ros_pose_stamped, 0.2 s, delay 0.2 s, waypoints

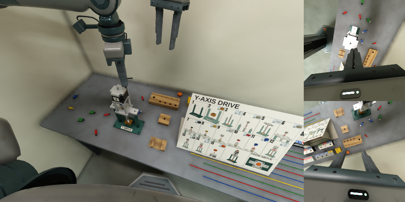R 625 32 1187, -1 0 -100, 57 82 0, 60. L 455 172 1099, 0 1 -100, 96 27 0, 3. Base. Head 9 50. Camera 132 13 1397, 63 10 -77, 15 -99 0
right_pose: {position: {x: 0.6247, y: 0.0315, z: 1.1873}, orientation: {x: -0.299, y: -0.954, z: -0.001, w: 0.004}}
right_gripper: {position: 0.0601}
left_pose: {position: {x: 0.4553, y: 0.1722, z: 1.0989}, orientation: {x: -0.604, y: -0.797, z: -0.003, w: 0.002}}
left_gripper: {position: 0.0031}
base: {forward: 0.0000, left: 0.0000, turn_left: 0.000}
head: {pan: 0.151, tilt: 0.872}

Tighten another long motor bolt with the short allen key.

right_pose: {position: {x: 0.6247, y: 0.0315, z: 1.1872}, orientation: {x: -0.299, y: -0.954, z: -0.001, w: 0.004}}
left_pose: {position: {x: 0.4564, y: 0.1724, z: 1.0969}, orientation: {x: -0.922, y: -0.387, z: 0.001, w: 0.002}}
left_gripper: {position: 0.0004}
base: {forward: -0.0003, left: 0.0000, turn_left: 0.000}
head: {pan: 0.151, tilt: 0.870}
